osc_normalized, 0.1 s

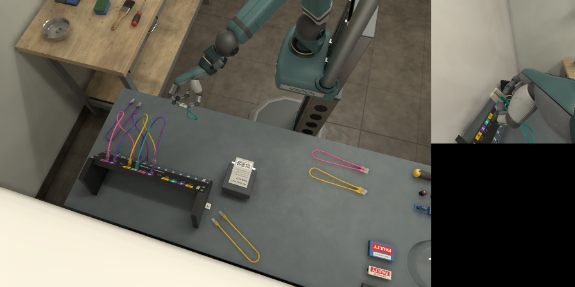R 389 534 1261, -11 80 -58, 99 13 -1, 12, tips 17 28 107, 17 64 108, 6 45 63. Base. Camera 113 933 2090, 16 -35 -93, -95 -30 -5

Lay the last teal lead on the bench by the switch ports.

[0.000, 0.000, 0.000, 0.000, 0.000, 0.000, 1.00, 0.000, 0.000, 0.000, 0.000, 0.000, 0.000, 0.000, 0.000, 0.000, -0.027, 0.000, 0.000]
